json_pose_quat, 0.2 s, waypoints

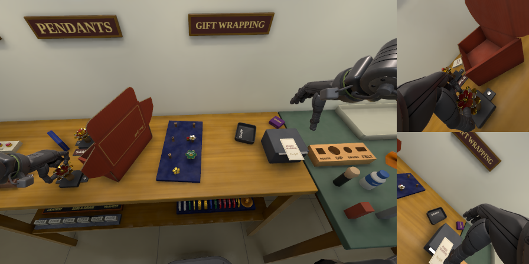R 435 -312 257, 0 0 -100, 100 0 0, 81, tips 13 -10 103, 18 89 104, 3 90 105, -11 90 102, -24 88 86. L 437 407 64, 0 -1 -100, -97 26 0, 23, tips 13 -15 90, 13 -64 91, 5 -37 63, -9 -34 54, -18 -33 50. Base. Camera 130 -7 564, 65 -6 -76, -9 -100 0
{"right": {"position": [0.435, -0.312, 0.257], "rotation": [0.001, -0.707, -0.707, 0.001], "gripper": 0.081, "thumb": [0.013, -0.010, 0.103], "index": [0.018, 0.089, 0.104], "middle": [0.003, 0.090, 0.105], "ring": [-0.011, 0.090, 0.102], "little": [-0.024, 0.088, 0.086]}, "left": {"position": [0.437, 0.407, 0.064], "rotation": [0.003, 0.610, -0.792, 0.002], "gripper": 0.023, "thumb": [0.013, -0.015, 0.090], "index": [0.013, -0.064, 0.091], "middle": [0.005, -0.037, 0.063], "ring": [-0.009, -0.034, 0.054], "little": [-0.018, -0.033, 0.050]}, "base": [0.000, 0.000, 0.000]}

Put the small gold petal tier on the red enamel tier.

{"left": {"position": [0.437, 0.407, 0.065], "middle": [0.005, -0.037, 0.062], "ring": [-0.009, -0.034, 0.056]}}
